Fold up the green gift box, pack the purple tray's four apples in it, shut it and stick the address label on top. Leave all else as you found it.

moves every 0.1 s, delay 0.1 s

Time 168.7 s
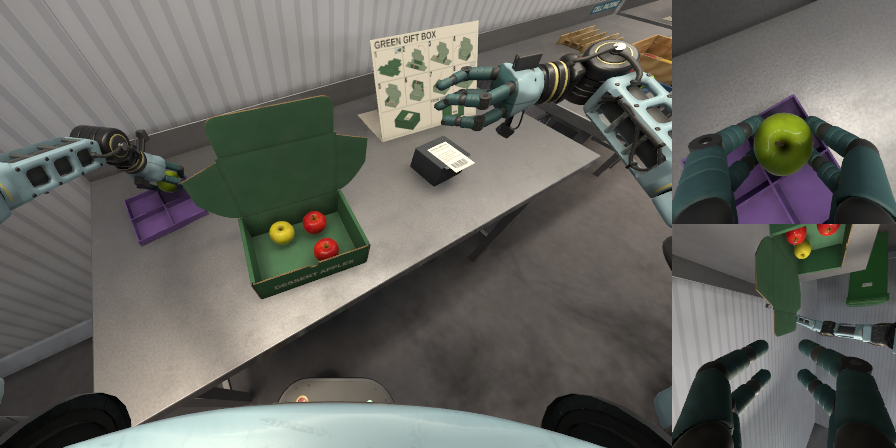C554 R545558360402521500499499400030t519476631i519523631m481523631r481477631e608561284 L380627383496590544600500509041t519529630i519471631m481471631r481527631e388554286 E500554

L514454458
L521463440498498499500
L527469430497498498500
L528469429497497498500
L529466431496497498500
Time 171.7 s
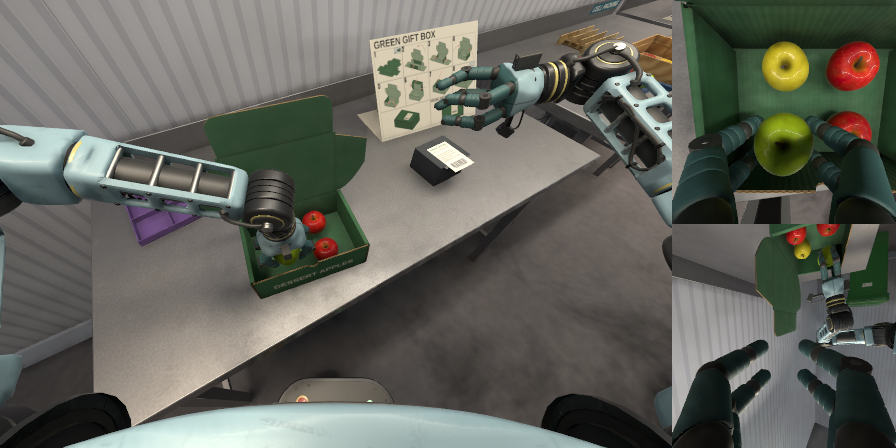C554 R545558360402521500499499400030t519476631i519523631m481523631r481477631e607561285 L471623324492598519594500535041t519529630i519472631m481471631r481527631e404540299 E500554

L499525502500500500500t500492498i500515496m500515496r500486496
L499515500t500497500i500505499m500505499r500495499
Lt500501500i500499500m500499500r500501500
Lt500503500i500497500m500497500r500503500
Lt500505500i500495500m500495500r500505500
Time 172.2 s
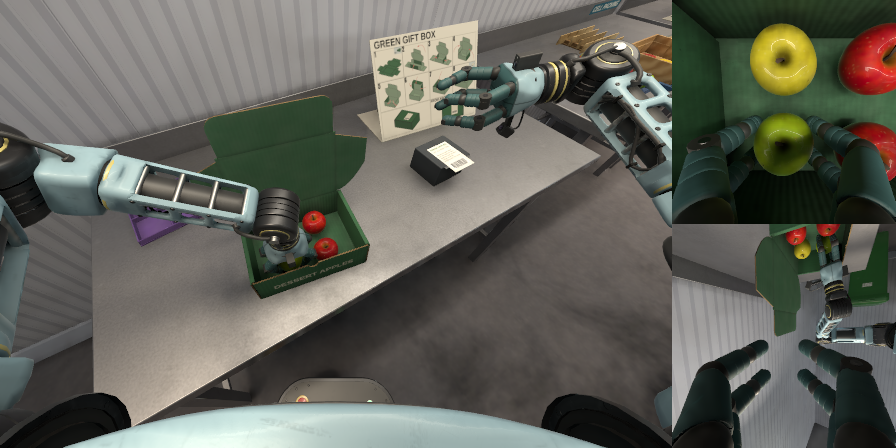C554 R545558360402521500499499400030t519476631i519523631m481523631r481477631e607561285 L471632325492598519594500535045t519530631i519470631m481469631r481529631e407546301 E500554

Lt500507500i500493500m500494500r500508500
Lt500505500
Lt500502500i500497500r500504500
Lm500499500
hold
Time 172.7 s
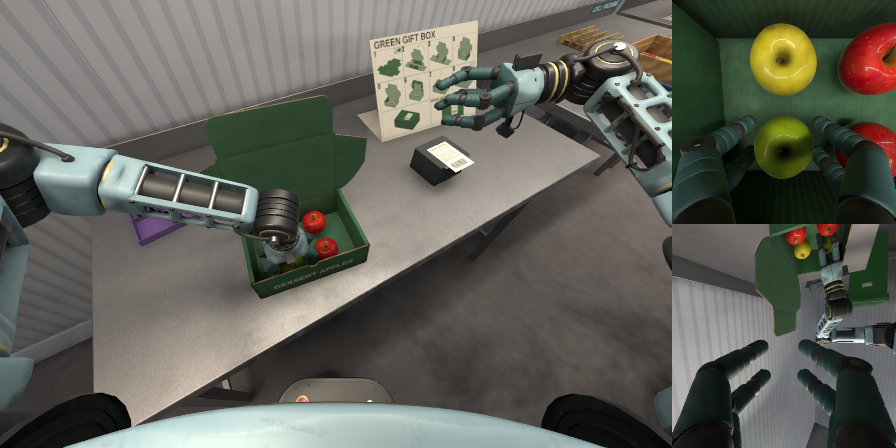C554 R545558360402521500499499400030t519476631i519523631m481523631r481477631e607561285 L471632325492598519594500535057t519537631i519463631m481464631r481537631e406546301 E500554

hold
hold
hold
hold
L499499498
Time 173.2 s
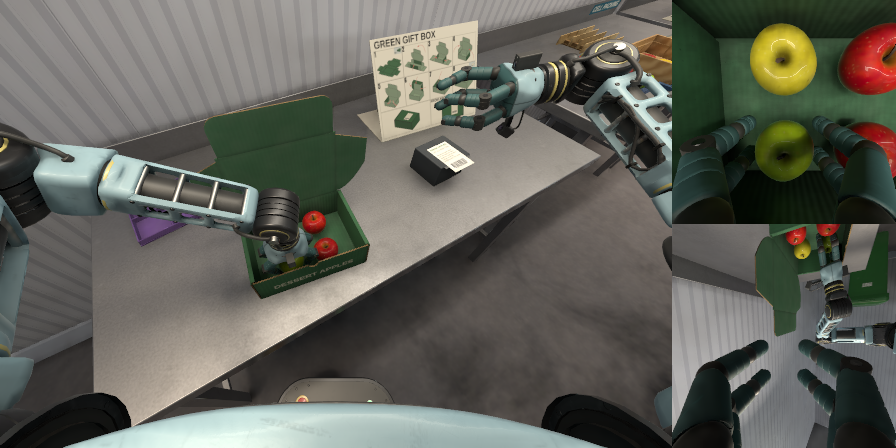C554 R545558360402521500499499400030t519476631i519523631m481523631r481477631e607561285 L471632325492598519594500535057t519537631i519463631m481464631r481537631e406546301 E500554

hold
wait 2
L501481495t500503500i500497500m500496500r500503500e499488498
L502463490500499499500e494478494
L497447486500496497500i500497500
L491444486499492494500
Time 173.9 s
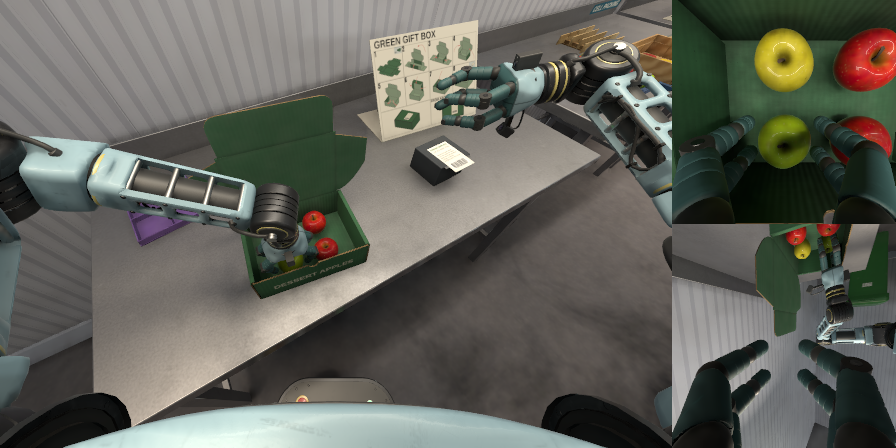C554 R545558360402521500499499400030t519476631i519523631m481523631r481477631e607561284 L471626323493598519594500535061t519539631i519462631m481461631r481538631e406542300 E500554

L487454493496480485500
L487468500493468476500
L488479506489459470500
L490485507486457469500
L492489506482457470500e469516467
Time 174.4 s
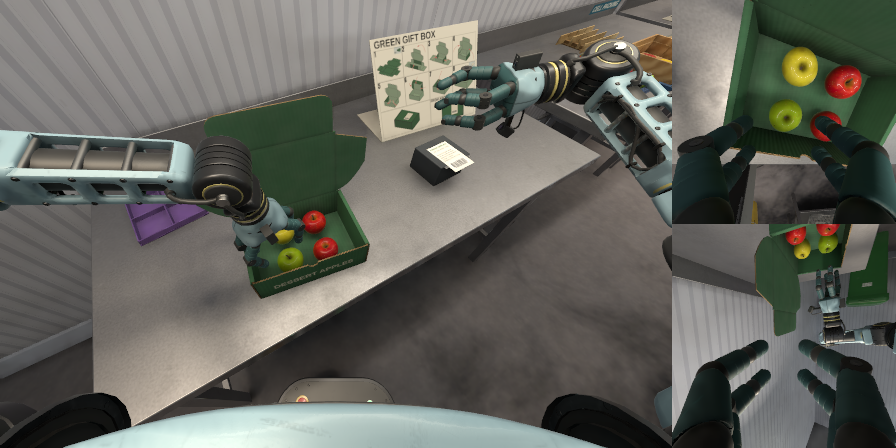C554 R545558360402521500499499400030t519476631i519523631m481523631r481477631e607561285 L467608321516598512569480570063t519539631i519460631m481460631r481539631e387541285 E500554

L493491505478458471500e475515470
L494492504474459472500e482513475
L494492504473463474500
L496495502481475482500
L497497501490488491500
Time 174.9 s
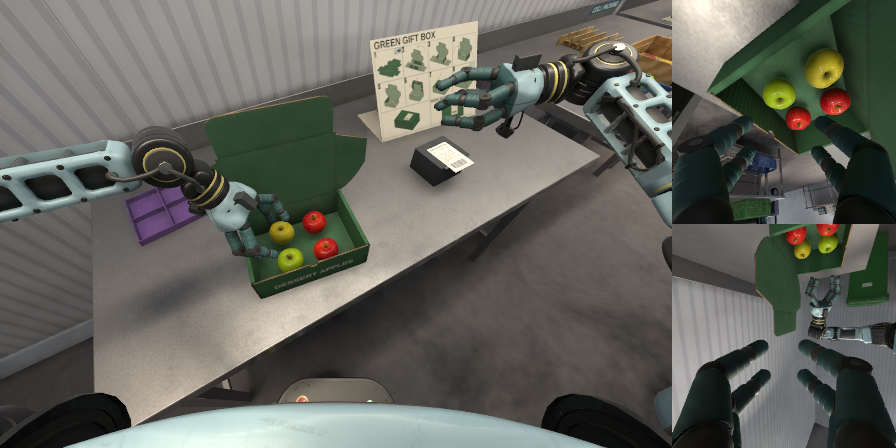C554 R545558360402521500499499400030t519476631i519523631m481523631r481477631e607561285 L465604324552585500507495600063t519540631i519460631m481460631r481539631e378547274 E500554

hold
hold
hold
hold
hold
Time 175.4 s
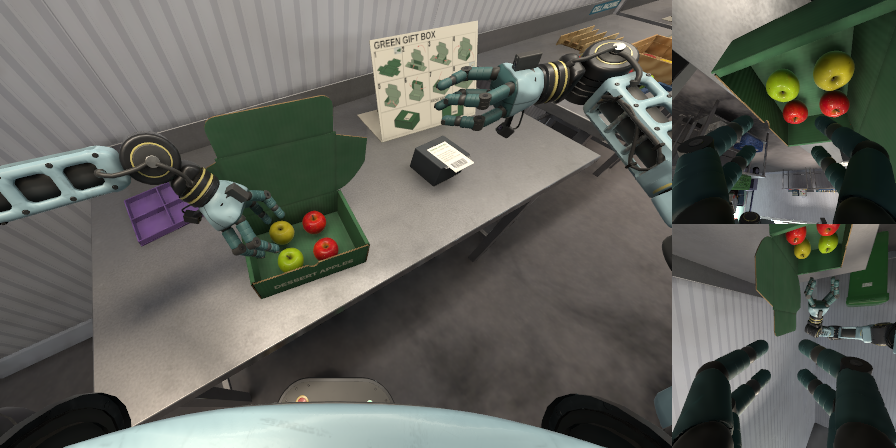C554 R545558360402521500499499400030t519476631i519523631m481523631r481477631e607561285 L465603324556583499501501600063t519540631i519460631m481460631r481539631e378547273 E500554

B500498504
B500493516
B501487533
B502480549
B502475560
B502472566
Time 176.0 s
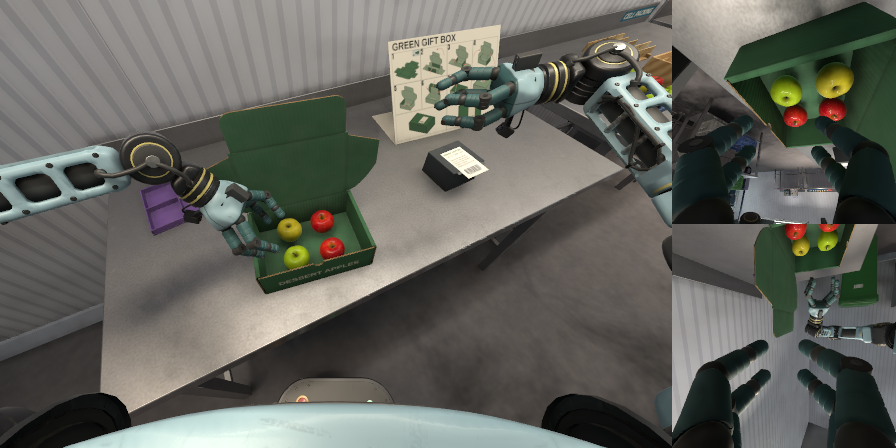C554 R546558360402521500499499400030t519476631i519523631m481523631r481477631e608561288 L465604324556583499501500600063t519540631i519460631m481460631r481539631e379547270 E500554

B503472567
B503473564
B502477555
B501483542
B501490526
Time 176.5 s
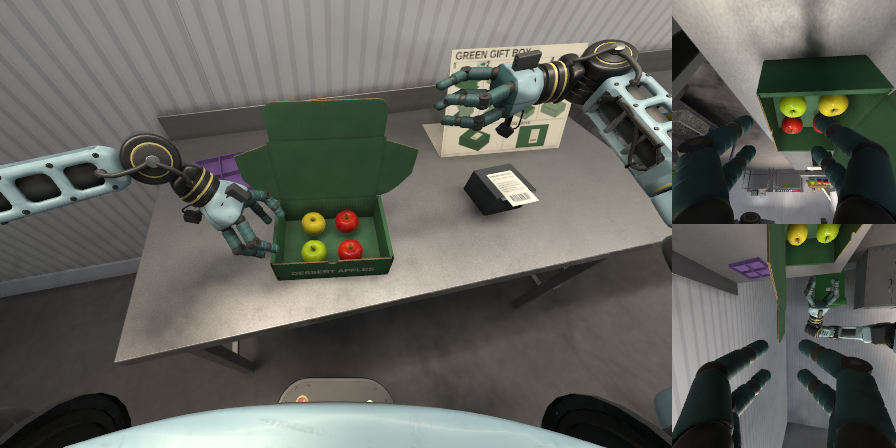C554 R545558360402521500499499400030t519476631i519523631m481523631r481477631e607561286 L465603324556583499501500600063t519540631i519460631m481460631r481539631e377547272 E500554

hold
hold
hold
hold
hold
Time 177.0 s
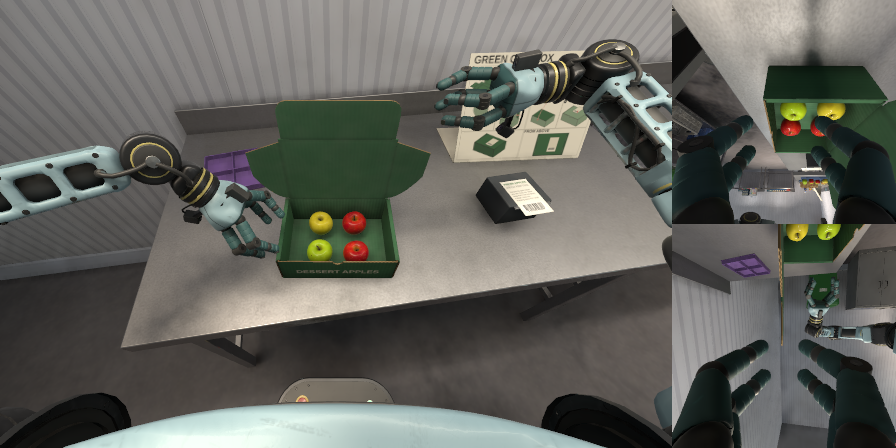C554 R546558360402521500499499400030t519476631i519523631m481523631r481477631e608561285 L465604324556583499501500600063t519540631i519460631m481460631r481539631e378547273 E500554

R497503498t500502500i500499500m500499500r500501500 L479485510t500497500i500502500m500503500r500497500
R493506498501500500500t500503500i500495499m500495499r500506499 L458470522i500504500m500504500r500496500
R490508498502499500500t500502500i500498500m500498500r500502500 L443462535t500493500i500511500m500511500r500489500
R490508498t500506498i500490497m500491497r500510497 L442464543t500490500
R494506499t500501500i500501500m500501500r500499500 L449466552501500500500t500497500i500504500m500504500r500496500
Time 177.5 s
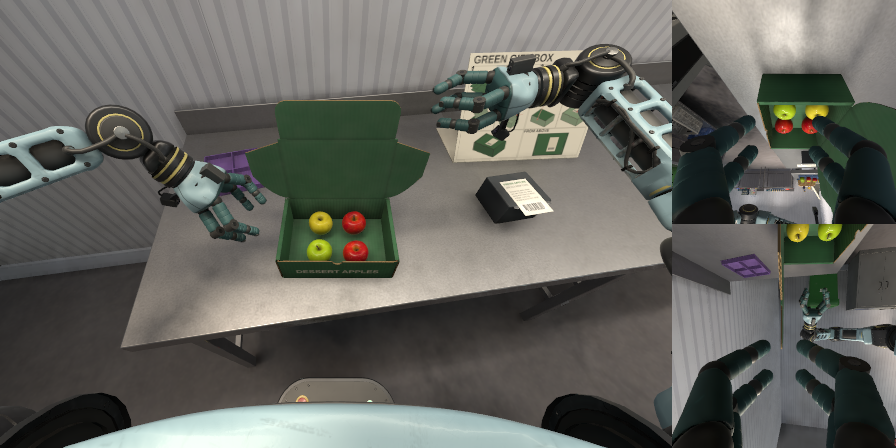C554 R544560360402521500500500400025t519479631i519520631m481520631r481480631e607562285 L454596330556583499501500600056t519536631i519464631m481464631r481535631e376547270 E500554

Rt500499501m500502501 L463466559t500493499i500509498m500510498r500490498
R500501499 L491466560501499501500t500496500i500505500m500505500r500495500e530484544
Ri500502501 L516468555t500494501e538482548
L522477537501499501500i500503501m500503501r500497501
R501499498 L515487518t500496501i500504501m500504501r500496501
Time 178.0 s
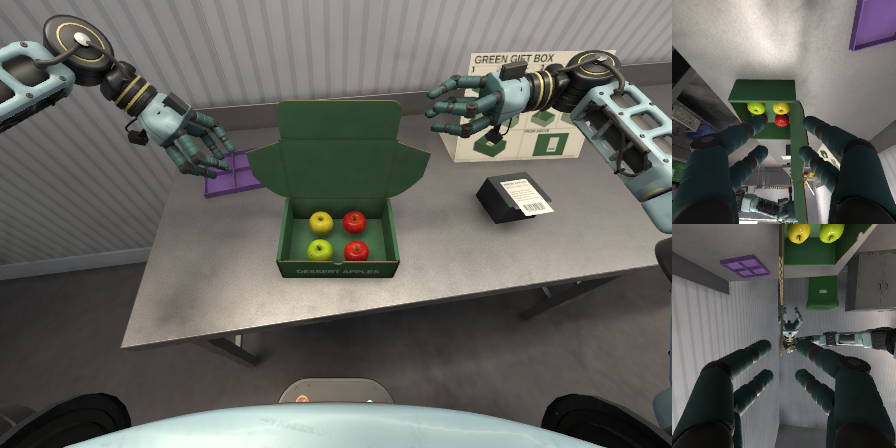C554 R542562360402521500500500400026t519479631i519521631m481521631r481480631e607563284 L443580357556583499501500600035t519526631i519474631m481474631r481525630e388540286 E500554

Lt500498500i500502500m500502500r500499500
Lt500494498i500508498m500508498r500493498
Lt500498500i500501500m500501500r500499500
Lt500495498i500507498m500507498r500493498
Lt500501501i500499501m500499501r500501501
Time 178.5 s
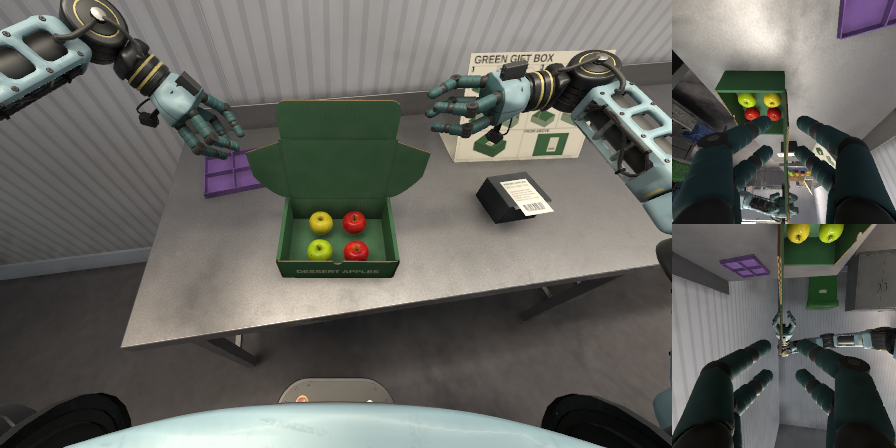C554 R542561360402521500500500400026t519479631i519521631m481521631r481479631e607563285 L446578360556583500500500600024t519520630i519480630m481480630r481520630e389540287 E500554

L501500500
Lt500502501
L501500499
hold
hold
R483503498503501500500t500503499i500496499m500496499r500503499
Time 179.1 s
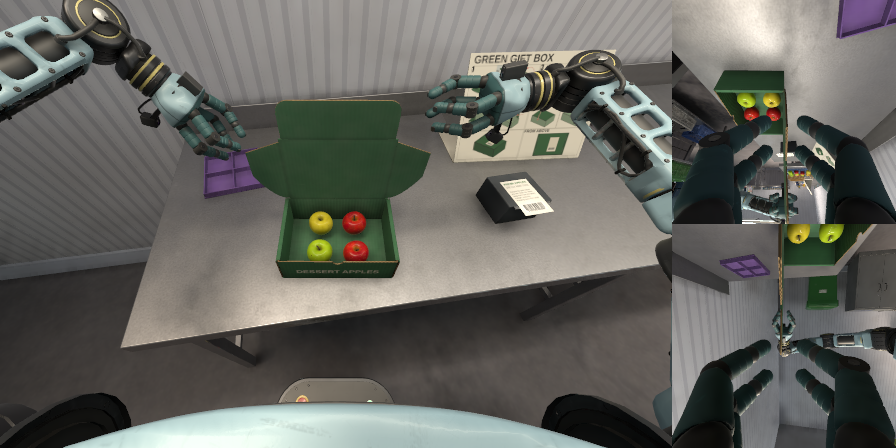C554 R542562360402521500500500400026t519479631i519521631m481521631r481479631e607563285 L446578360556583500500500600025t519521631i519479631m481480631r481520631e389540287 E500554

R467506498506501500500t500509497i500488496m500488496r500511497
R458508498t500505500i500495500m500495500r500504501
R459508499t500503501i500497501m500497501r500502501
R468506499t500500501i500501501m500501501
R477504499t500505499i500493498m500493498r500508498
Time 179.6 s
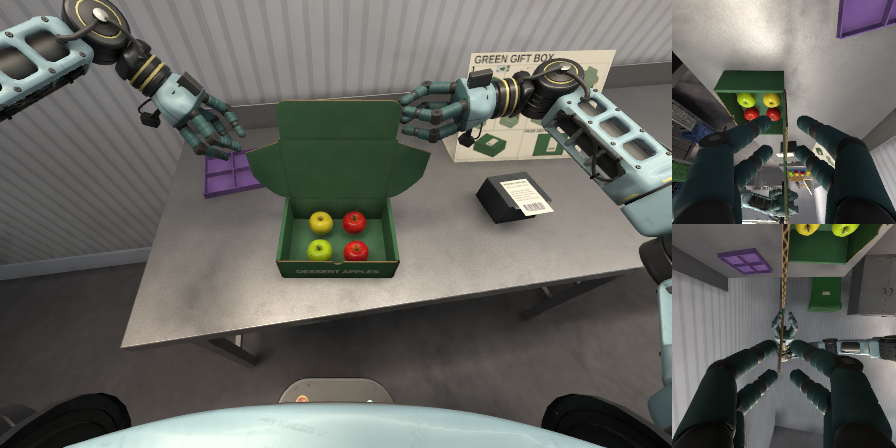C554 R528564360402521502500505400013t519485631i519514631m481514631r481485631e605565286 L446578360556583500500500600026t519521631i519479631m481480631r481520631e389540287 E500554

R488502499t500505500i500496500m500496500r500504500
Ri500497501m500497501r500504501
Rt500503500i500498501m500498501r500502501
Rt500504501i500497501m500497501r500504501
Rt500504500i500496500m500496500r500505500
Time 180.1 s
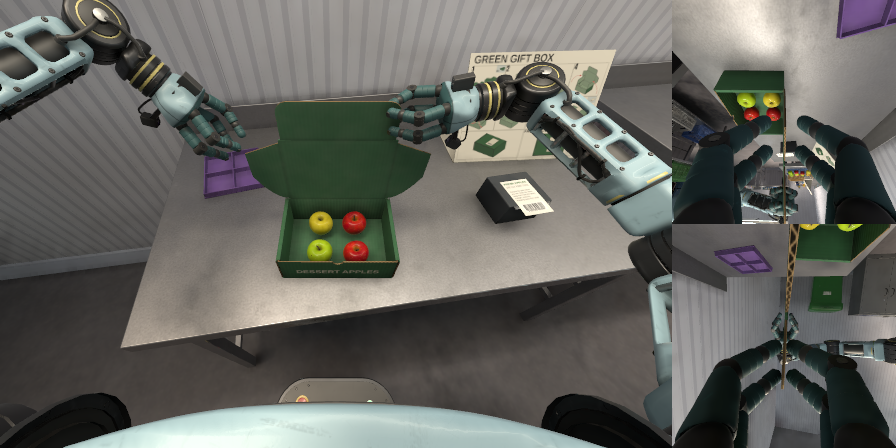C554 R524565360402521502499505400003t519491631i519510631m481510631r481490631e604566287 L446578360556583500500500600026t519521631i519479631m481480631r481520631e389540287 E500554

R500500498501500500500t500504500i500501500m500495500r500500499
R499500496506500500500t500505497i500491496m500492496r500509496
R499500493513500500500t500512493i500479489m500482490r500521489
R500502488525500500500t500519489i500470481m500473482r500530481
R500504484536500500500t500518489i500470480m500473482r500530480
